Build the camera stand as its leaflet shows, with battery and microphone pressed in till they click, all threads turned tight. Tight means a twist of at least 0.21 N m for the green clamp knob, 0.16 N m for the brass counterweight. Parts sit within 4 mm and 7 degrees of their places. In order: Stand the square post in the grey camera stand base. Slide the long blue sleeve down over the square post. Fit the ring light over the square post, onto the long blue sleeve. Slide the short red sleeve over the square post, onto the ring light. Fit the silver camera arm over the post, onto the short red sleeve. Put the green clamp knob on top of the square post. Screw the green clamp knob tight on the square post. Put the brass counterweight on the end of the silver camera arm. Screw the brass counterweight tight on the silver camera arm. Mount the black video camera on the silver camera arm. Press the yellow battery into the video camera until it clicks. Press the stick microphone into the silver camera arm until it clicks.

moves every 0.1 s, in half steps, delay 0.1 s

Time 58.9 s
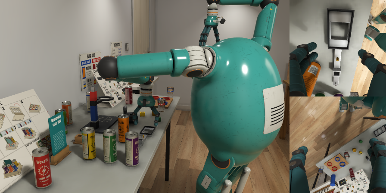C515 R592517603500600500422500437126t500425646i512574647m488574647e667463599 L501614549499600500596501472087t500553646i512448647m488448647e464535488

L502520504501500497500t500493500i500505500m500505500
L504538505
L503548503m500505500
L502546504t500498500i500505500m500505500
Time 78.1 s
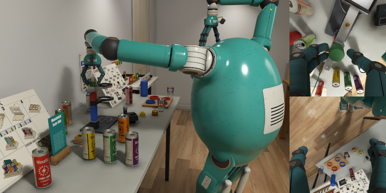C515 R592517603500600500422500437126t500425646i512574647m488574647e667463599 L432566570498600497598502520038t500528645i512473646m488472646e465518506

L498500501501382502500
L498500501502382504500
L498500501502380504500
L498500501503380503500
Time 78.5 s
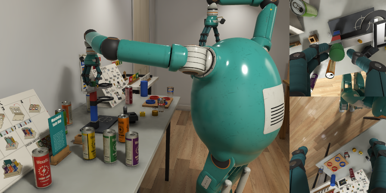C515 R592517603500600500422500437126t500425646i512574647m488574647e667463599 L431566571498600497548503588038t500528645i512473646m488473646e465518506

L498500501503382501500
L497500499501382502500
L499500498501380502500e502492499
L499500498502380504500
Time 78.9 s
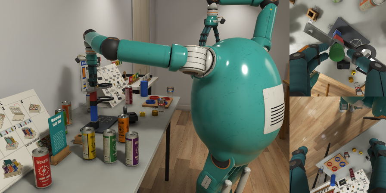C515 R592517603500600500422500437126t500425646i512574647m488574647e667463599 L431566571499600497463502593038t500528645i512473646m488473646e465518507

L498500496502382504500
L499500498502382504500
L499500498503380503500
L502500499503380503500
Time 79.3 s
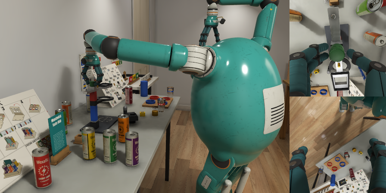C515 R592517603500600500422500437126t500425646i512574647m488574647e667463599 L431566570498600497405499531038t500528645i512473646m488473646e466517506

L501500497503382501500
L501500497501382502500
L502500499501380502500
L503500501502380504500
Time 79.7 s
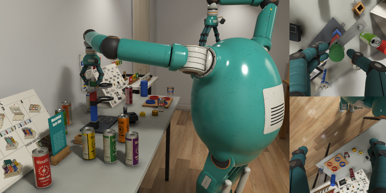C515 R592517603500600500422500437126t500425646i512574647m488574647e667463599 L431566570499600497416497446038t500528645i512473646m488473646e465517506

L503500501503382503500t500496500i500503500m500504500
L502500499503382503500t500495500i500504500m500505500
L500500500503388501500
L500500500500430500500t500495500i500504500m500505500
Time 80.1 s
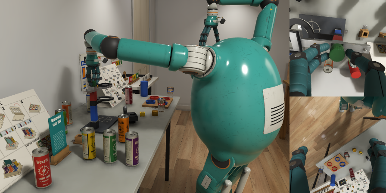C515 R592517603500600500422500437126t500425646i512574647m488574647e667463599 L431566570498600497487497401031t500524645i512476646m488476646e465516505

L500500500500474500500t500495500i500504500m500505500
Lt500495500m500501500
L500500500t500501500i500504501m500499500
L500500500500508500500t500491497i500506499m500508498
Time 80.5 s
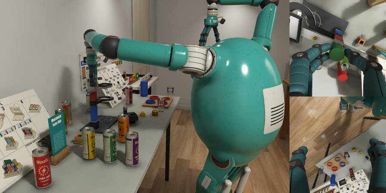C515 R592517603500600500422500437126t500425646i512574647m488574647e667463599 L431566570499600497508497400026t500521646i512478646m488478647e465516505

L500500500500548500500t500475488i500518493m500521492
L500500500499592498500t500470485i500521491m500525490
L498500501497614497500m500523491
L498498501497620497500t500471485i500521491m500524490
